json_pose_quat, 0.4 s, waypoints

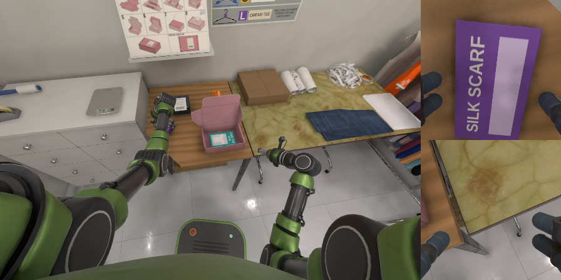R 515 -259 851, 64 -5 -77, -8 -100 0, 80, tips 0 -49 145, 12 47 147, -12 48 147. L 675 344 768, 0 -1 -100, 7 100 -1, 93, tips 0 55 145, 12 -55 147, -12 -55 146. Base. Camera 104 6 1542, 54 5 -84, 9 -100 0
{"right": {"position": [0.515, -0.259, 0.851], "rotation": [0.014, 0.939, -0.039, 0.342], "gripper": 0.080, "thumb": [0.000, -0.049, 0.145], "index": [0.012, 0.047, 0.147], "middle": [-0.012, 0.048, 0.147]}, "left": {"position": [0.675, 0.344, 0.768], "rotation": [0.001, -0.036, -0.999, 0.005], "gripper": 0.093, "thumb": [0.000, 0.055, 0.145], "index": [0.012, -0.055, 0.147], "middle": [-0.012, -0.055, 0.146]}, "base": [0.000, 0.000, 0.000]}

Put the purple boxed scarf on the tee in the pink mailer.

{"right": {"thumb": [0.000, -0.050, 0.145], "index": [0.012, 0.048, 0.147], "middle": [-0.012, 0.048, 0.146]}, "left": {"position": [0.675, 0.344, 0.753], "rotation": [0.000, -0.037, -0.999, 0.005], "gripper": 0.086, "thumb": [0.000, 0.052, 0.145], "index": [0.012, -0.051, 0.147], "middle": [-0.012, -0.051, 0.146]}}
